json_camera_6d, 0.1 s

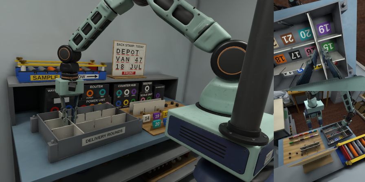R -284 128 738, -9 97 22, -74 9 -67, 19. Base. Camera 1171, 9 -97 -23
{"arm": {"position": [-0.284, 0.128, 0.738], "rotation": [0.666, 0.223, -0.712, -0.741, 0.088, -0.666], "gripper": 0.019}, "base": [0.000, 0.000, 0.000]}

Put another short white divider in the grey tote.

{"arm": {"position": [-0.283, 0.119, 0.736], "rotation": [0.666, 0.221, -0.712, -0.741, 0.088, -0.666], "gripper": 0.019}, "base": [0.000, 0.000, 0.000]}
